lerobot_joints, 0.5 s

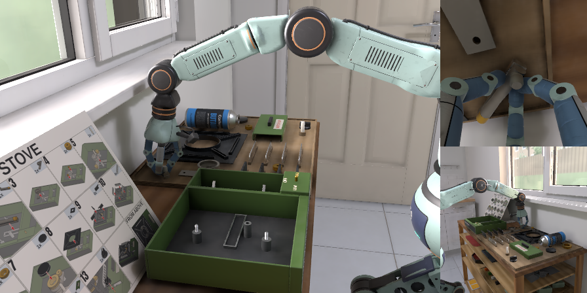R joints -3 52 51 -1 59 -43, 678 34 28, 14 0 -99, 68 73 9, 9, tips 0 -19 146, 5 8 144, -6 7 145. Torso joints 167. Base. Camera 267 1000 497, 23 -90 -37, -97 -24 -3
{"j1.pos": -3.0, "j2.pos": 51.9, "j3.pos": 50.6, "j4.pos": -1.3, "j5.pos": 58.6, "j6.pos": -43.2, "grip.pos": 6, "thumb_x.pos": 0.0, "thumb_y.pos": -18.8, "thumb_z.pos": 146.4, "index_x.pos": 5.2, "index_y.pos": 7.7, "index_z.pos": 143.7, "middle_x.pos": -6.0, "middle_y.pos": 7.3, "middle_z.pos": 145.1, "t1.pos": 167.4, "forward.pos": 0.0, "left.pos": 0.0, "turn_left.pos": 0.0}

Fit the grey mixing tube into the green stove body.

{"j1.pos": -3.0, "j2.pos": 49.7, "j3.pos": 51.8, "j4.pos": -1.2, "j5.pos": 59.6, "j6.pos": -43.3, "grip.pos": 5, "thumb_x.pos": 0.0, "thumb_y.pos": 4.2, "thumb_z.pos": 133.9, "index_x.pos": -13.5, "index_y.pos": -7.4, "index_z.pos": 127.8, "middle_x.pos": 14.7, "middle_y.pos": -7.9, "middle_z.pos": 127.2, "t1.pos": 167.4, "forward.pos": -0.2, "left.pos": 0.1, "turn_left.pos": 0.0}
